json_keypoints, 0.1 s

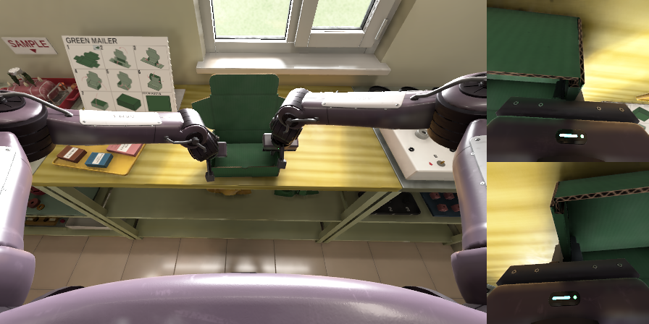R 584 -119 888, 34 0 -94, 0 100 0, 9. L 584 111 888, 56 2 -83, -2 100 1, 9. Base. Head 0 54. Camera 126 -1 1468, 58 0 -82, 0 -100 0
{"right": {"points": [543.9, -119.6, 1000.9, 584.1, -133.9, 887.8, 584.0, -104.5, 887.9]}, "left": {"points": [516.7, 109.0, 987.1, 583.7, 125.4, 887.9, 584.2, 96.5, 887.7]}, "base": [0.0, 0.0, 0.000], "head": [0.000, 0.951]}

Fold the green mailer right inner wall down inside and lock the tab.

{"right": {"points": [528.1, -121.3, 998.0, 587.4, -131.6, 893.6, 587.5, -110.2, 893.7]}, "left": {"points": [513.7, 108.4, 978.3, 582.4, 118.9, 879.9, 582.5, 98.9, 879.9]}, "base": [0.1, 0.1, 0.000]}
